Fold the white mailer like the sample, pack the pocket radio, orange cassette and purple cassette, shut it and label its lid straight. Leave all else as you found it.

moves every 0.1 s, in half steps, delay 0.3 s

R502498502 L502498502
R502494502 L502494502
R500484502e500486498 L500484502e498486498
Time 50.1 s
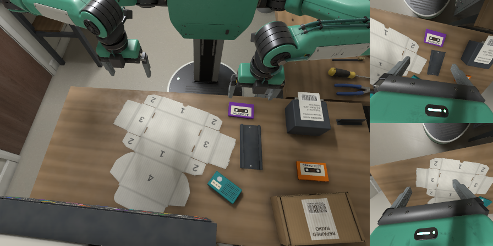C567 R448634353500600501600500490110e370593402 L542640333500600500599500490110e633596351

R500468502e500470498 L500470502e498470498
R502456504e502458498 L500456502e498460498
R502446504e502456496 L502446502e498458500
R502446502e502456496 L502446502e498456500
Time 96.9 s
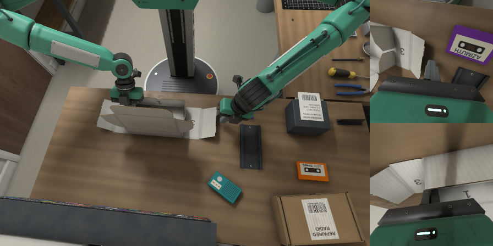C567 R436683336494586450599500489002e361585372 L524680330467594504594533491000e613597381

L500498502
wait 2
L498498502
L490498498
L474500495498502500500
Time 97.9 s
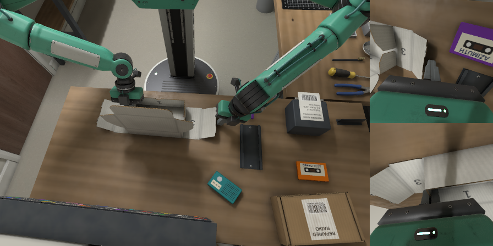C567 R436683336494586450599500489002e361585372 L520681328466594503594534490000e610598378

L460518507495500466500
L462528507495500462500
L468536507497500466500
L476518503497500472500
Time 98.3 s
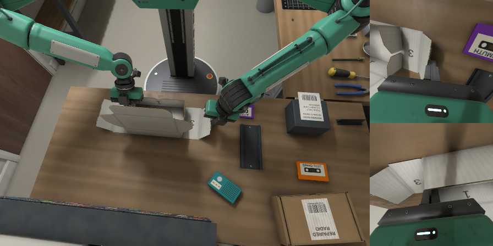C567 R436683336494586450599500490002e360585372 L512680329479598502597521489000e601595369

L486498504498500484500
L490486504498500498500
L494478504500500508500
L492472504500500512500
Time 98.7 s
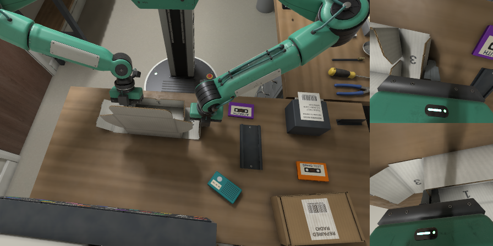C567 R436683336495586450599500490002e360585372 L507685329499600500599501489000e589594360

L488468504502500518500
L482464504503500528500
L478466505503500536500
L472474505505500538500e537516527
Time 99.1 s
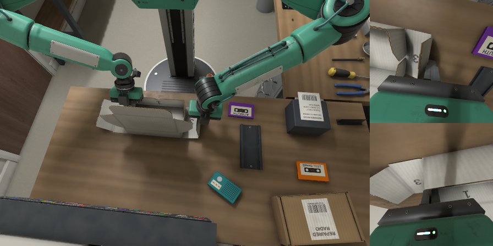C567 R436683336495586450599500490002e360585372 L506680330491600501599509489000e592594362

L468480505505500540500e529520523
L462486505505500540500
L460486507503500536500
L456484507503500530500
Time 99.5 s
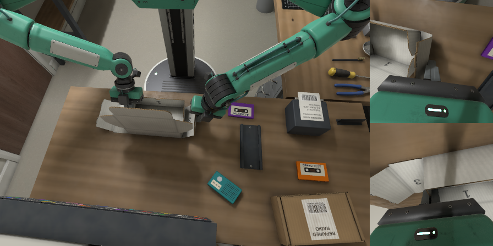C567 R436683336495586449599500490002e360585372 L500674330465593504593536490000e600597368

L466484505502500520540
R500502502502500500500 L484488502500500510500
hold
hold
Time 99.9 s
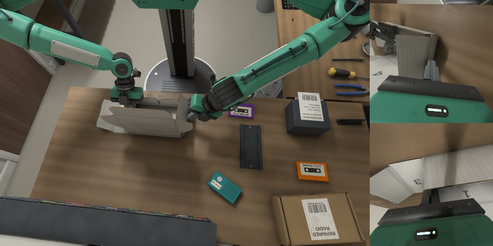C567 R436683336495586449599500490002e360585372 L492671331446584506583555491010e602602370

hold
hold
L482496506500502494512
L464492509497502478500
L456492511497502468511e427462442
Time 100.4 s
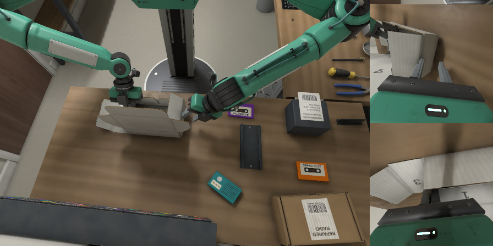C567 R436683336497586449600498491003e359585373 L493671331445583506583555491038e603602371

L458496511497502464500e421460442
L468500513497502464504e423464448
L476502513497502464500e421470454
L482502510497504466506e429470462
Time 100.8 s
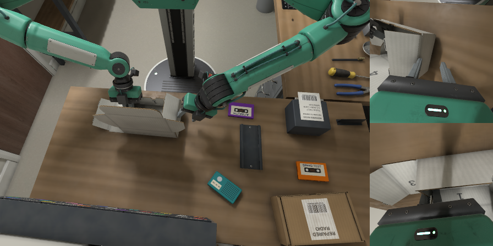C567 R435683336499587450600497493010e358585374 L489670331461592504591540490049e592595362

L486502510497504468500
L484508510489504474493
L476522509476502483500
L476532505468502493495
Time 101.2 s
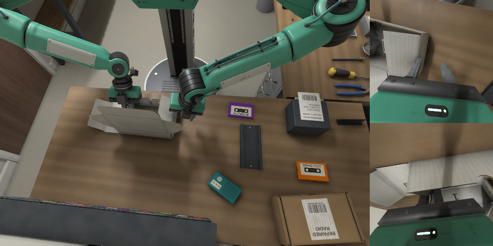C567 R435683336497587451600499492012e358585373 L488671331487599501599513490052e579587354

L482540496464502499500
L492548488464502503500
L494554480462502503500
L493552478462500501494e480532490
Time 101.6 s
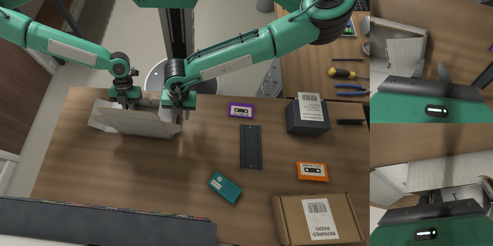C567 R435683337497587450600499492011e359585373 L486670331498598481599500490035e573584352

L498528480460500501500
L498528480458500501503
L494518480458500501500
L494510490468500503500
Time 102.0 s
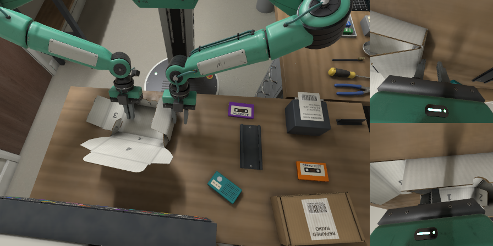C567 R436682336496587451600500491005e360585372 L485676327494589455599501489030e573589352

L496506498482500500500
L500504502492500496484
L506502502494500496500e494500498
L510502500494500496487e496496498
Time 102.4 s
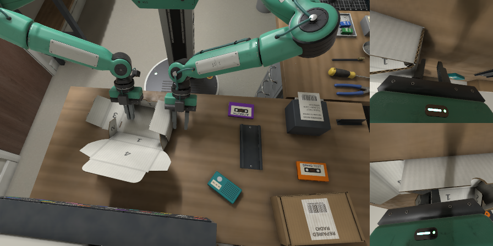C567 R436683336495587450600500490004e360585372 L485679323491576436599502489032e572595352

L510500500
hold
L506502500
hold
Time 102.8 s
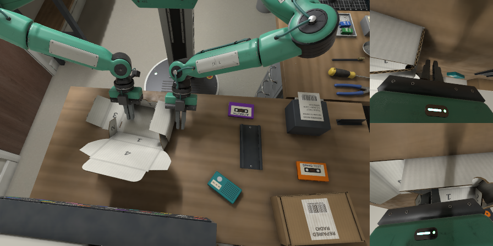C567 R436683336495587450600500490004e360585372 L485679323491575435599501489007e572594352

hold
L514476500
L522452499498504496500
L520438502502516490500e526444513
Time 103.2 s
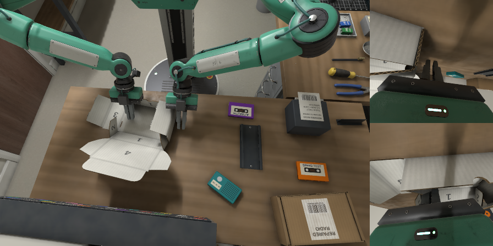C567 R436683336495587450600500490003e360585372 L486679323492575434599501489007e572594352

L512442504506526486500e520430514
L506452504506532484500
L500464504508532482500
L498470504508532482500
